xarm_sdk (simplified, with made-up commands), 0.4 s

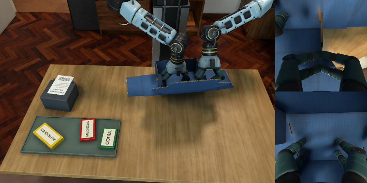R 477 -16 17, 0 0 -100, -10 99 0, 74, tips 19 -45 131, 19 45 131, -19 45 131, -19 -45 131. L 555 118 72, 52 5 -85, -10 100 0, 0, tips 19 5 108, 19 -5 108, -19 -5 107, -19 5 107. Base. Camera 1279 -147 802, -69 -4 -73, -3 100 -2
right.set_servo_cartesian([477.0, -16.4, 16.8, 179.9, -0.1, -174.3])
right.set_gripper_position(564)
right.move_thumb(18.5, -45.5, 131.2)
right.move_index(18.6, 44.9, 131.2)
right.move_middle(-18.6, 45.5, 131.3)
right.move_ring(-18.6, -44.8, 131.0)
left.set_servo_cartesian([554.9, 117.9, 71.8, 180.0, 31.4, -174.5])
left.set_gripper_position(0)
left.move_thumb(18.6, 5.4, 108.1)
left.move_index(18.6, -4.7, 108.1)
left.move_middle(-18.6, -4.8, 107.5)
left.move_ring(-18.6, 4.7, 107.4)
base.move(0.0, 0.0, 0.0)

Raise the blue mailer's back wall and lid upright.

right.set_servo_cartesian([477.7, -17.7, 8.4, 179.9, -0.3, -174.6])
right.set_gripper_position(568)
right.move_thumb(18.7, -46.1, 131.3)
right.move_index(18.6, 44.3, 131.3)
right.move_middle(-18.6, 44.6, 131.5)
right.move_ring(-18.6, -44.0, 131.5)
left.set_servo_cartesian([527.6, 114.1, 70.0, 179.8, 36.2, -174.5])
left.move_thumb(18.6, -4.9, 98.8)
left.move_index(18.6, 10.6, 93.3)
left.move_middle(-18.6, 10.9, 93.1)
left.move_ring(-18.6, -10.7, 93.1)
base.move(0.0, 0.1, 0.0)
